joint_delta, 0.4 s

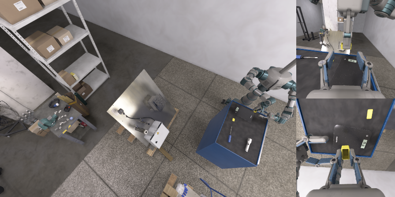R joints 108 19 -89 75 -76 100 -130, 543 -70 411, 0 0 -100, 13 -99 0, 21. L joints 42 20 -27 97 103 -57 -49, 538 -13 393, 14 -99 -1, -99 -14 1, 65. Torso joints 398. Base. Camera 1740 -709 1854, -39 -30 -87, -56 83 -4

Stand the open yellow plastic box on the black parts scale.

R457546485592471454537492 L480535536513537470487500 B500500500
